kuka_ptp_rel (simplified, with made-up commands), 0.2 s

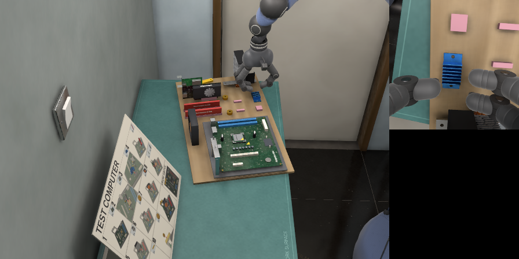R joints 128 36 -124 105 -72 26 141, 756 -234 856, 0 1 -100, 97 22 0, 29, tips 0 -26 159, 15 25 160, -15 25 160. Torso joints 425. Base. Camera 830 1217 1939, 8 -74 -67, -100 -9 -3

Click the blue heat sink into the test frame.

PTP_REL {A1 0.00, A2 0.01, A3 0.03, A4 0.01, A5 -0.10, A6 0.02, A7 0.15}
GRIP(28.7)
